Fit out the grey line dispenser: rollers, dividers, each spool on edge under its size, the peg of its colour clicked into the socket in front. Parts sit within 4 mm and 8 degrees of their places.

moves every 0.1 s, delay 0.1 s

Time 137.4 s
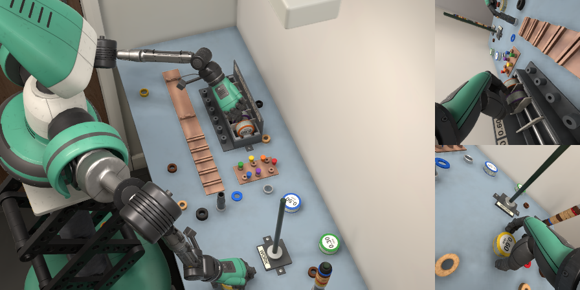C553 R512881421501600500595499531073t515502624i524590626m507591625r490541566l479539560e469753399 L517866556550585516471499596010t515472624i515438626m507455563r490457556l478458551e408833591

Rt500505500i500496500m500495500 Lt500502500i500499500
Rt500505500i500495500m500495500 Lt500502500i500498500
Rt500505500m500495500 Lt500502500i500497500
Rt500504500i500495500m500495500 Lt500502500
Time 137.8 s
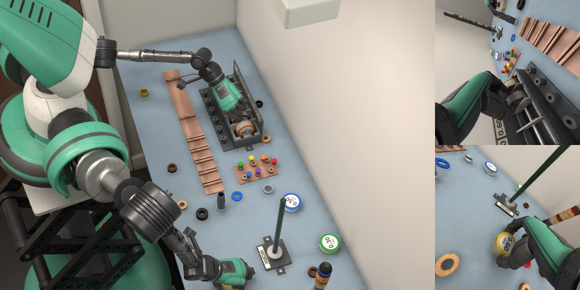C553 R512881421501600500595499531059t515510624i524583626m506583626r490541566l479539560e469753399 L517866556550585516471499596014t515475624i515436626m507455563r490457556l478458551e408833591

Rt500504500i500495500m500495500 Lt500501500i500496500m500500502r500501502l500500502
Rt500499500i500495500m500499500 Lt500499500m500502507r500502506l501502505
R499500500t500501500i499500500m500499500 Lm500502507r500502504l500502503
Rt500507500i499498500m500497499r500500499l500500499 Lm499500506l500501502
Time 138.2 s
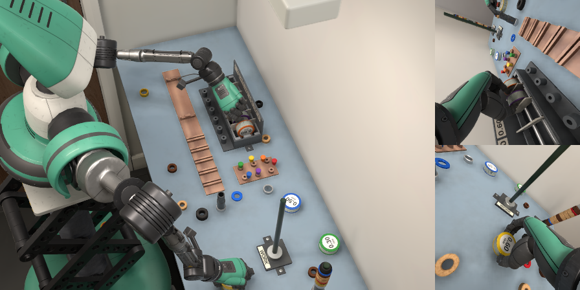C553 R512880421501600500595499531055t515510624i524579626m506580626r490541566l479539560e469753399 L517866556550585516471499596016t515475624i515432626m507457567r490458559l478459554e408833591

Rt501514499i499496499m500494498r500500497l501500497 Li500500499m500500502r500500502l500500502
Rt501516498i500493499m500493498 Lm500499502r500500502
Rr500500497 Lr500501503
Rt501515498i500492499m500492498r500500497l501500497 Lm500500502r500501503l500500502
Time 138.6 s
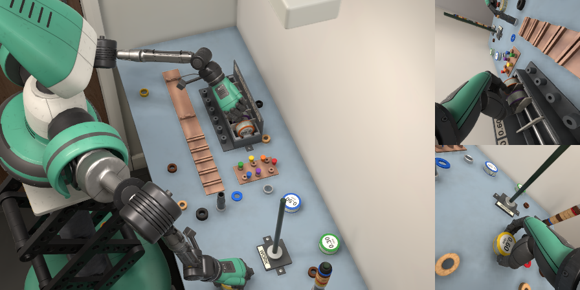C553 R511881421501600500595499531052t515512624i524579625m506580625r491541563l479539557e469753399 L517866556550585516471499596016t515475624i515431625m507457571r490459562l478460556e408833591

Lr500500502
Rr499500497 Lr500500502
Rm499492499r499500497l500500498 Ll501501501
hold
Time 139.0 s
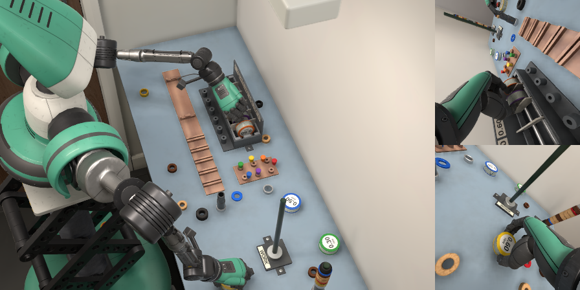C553 R511881421501600500595499531052t515512624i524579625m507579625r490540560l480539554e469753399 L517866556550585516471499596016t515475624i515431625m507457572r490459565l478460558e408833591

R500498500r500501497l500501498 L500499500
R500490500 L498493499
R500480501500499500500 L495487498m500500501
R501472505501499500500r500501499l500501499 L493480495498500499500
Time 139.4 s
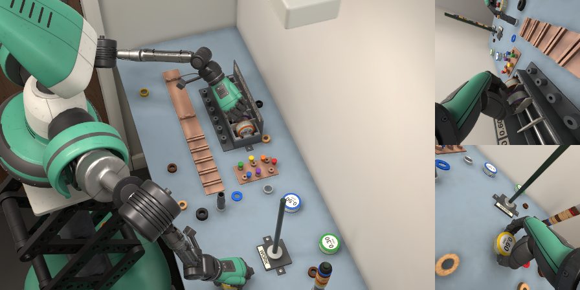C553 R511878421501600500595499531052t515512624i524579625m506579625r490541557l479540552e469751400 L517865556550585516471499596016t515475624i515431625m507457572r490460565l479461559e408833591

R502469512504499501500 L491477490496499499500r500500501l500500501
R504473527509499504500e477489493 L491477480492498498500m499500501
R506480542513497506500t500515498r500501499l500501499 L491480472488497497500
R507485550515497507500 L491483466486497496500
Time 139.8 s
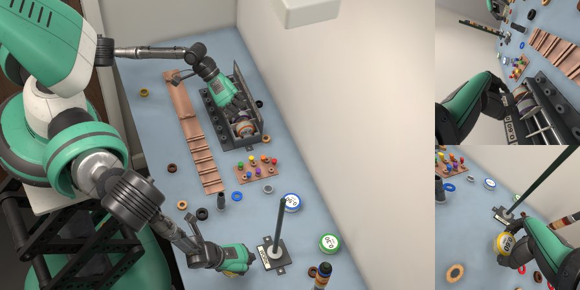C553 R512867429498600508595499533052t515512624i524579625m506579625r490542557l479541551e461743401 L513856550552585510470507595016t515475624i515431625m506457574r490460566l479461559e407833593

R508487551516497506500 L491482466485497496500
R508487552517497506500 L491483466485497496500
R508486552517497506500 L491483466485497496500
R508486552516497507500 L491482465485497495500
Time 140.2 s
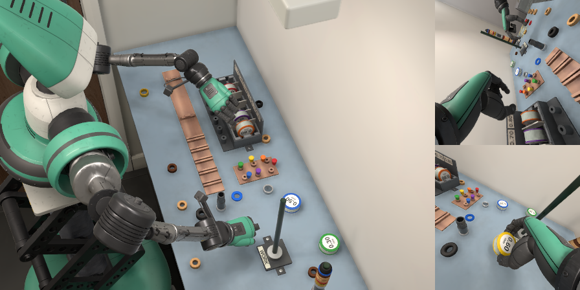C553 R515861453487594532593500537052t515512624i524579625m506579625r490542556l478542551e457754390 L510848534557582494466530589016t515475624i515431625m506457574r490460566l479461560e402840588

R508487552516497507500 L491482465485497495500
R508487552516497506500 L491483466485497496500
R508487553517497506500 L491483466486497496500
R507487552516497506500 L491484467486496496500
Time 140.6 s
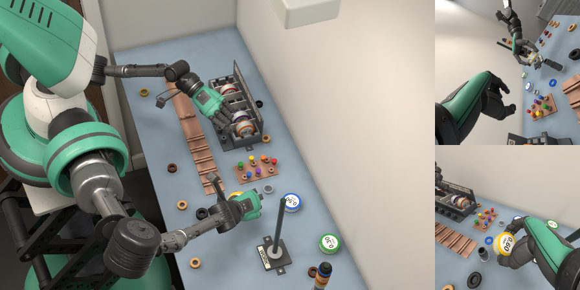C553 R517856472478585548591501541052t515512624i524579625m506579625r490542556l478542551e460765387 L507842521562576482465548581016t515475624i515431625m506457574r490460566l479461560e400844583

R507487551516497506500 L493486468487497496500
R506489546514497505500 L498492473489498497500
R506491540513498505500 L503499478492498497500
R505493529509499504500 L506505486
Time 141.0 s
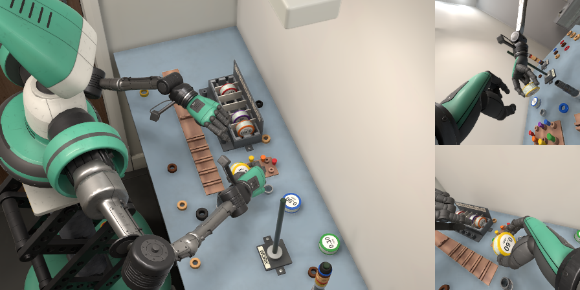C553 R519851494467569564589500546052t515512624i524579625m506579625r490542556l478542551e466789388 L506837508567569472464563569016t515475624i515431625m506457574r490460566l479461560e397850573

R503494520506499502500 L507506492
R501497511503500501500 L505505497
R500499505502500500500
hold
